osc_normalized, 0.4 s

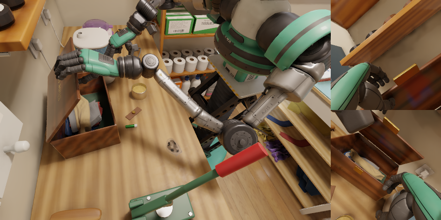R 487 -143 184, 9 3 -100, 99 10 9, 48, tips 15 16 124, 23 78 125, 7 78 125, -10 40 66, -21 39 60. L 647 35 288, 82 -9 -56, -56 6 -83, 36, tips 15 -21 124, 21 -72 125, 4 -72 125, -13 -73 122, -27 -75 109. Base. Camera 546 459 614, -28 -57 -78, -94 33 10

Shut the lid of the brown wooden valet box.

[0.000, 0.000, 0.000, 0.000, 0.000, 0.000, 0.01, 0.000, 0.000, 0.000, 0.000, 0.000, 0.000, 0.000, 0.000, 0.000, 0.000, 0.000, 0.000, 0.000, 0.000, 0.000, -0.148, -0.176, -0.098, -0.009, -0.054, -0.141, 0.26, 0.000, 0.000, 0.000, 0.000, 0.000, 0.000, 0.000, 0.000, 0.000, 0.000, 0.000, 0.000, 0.000, 0.000, 0.000, 0.000, 0.000, 0.000]
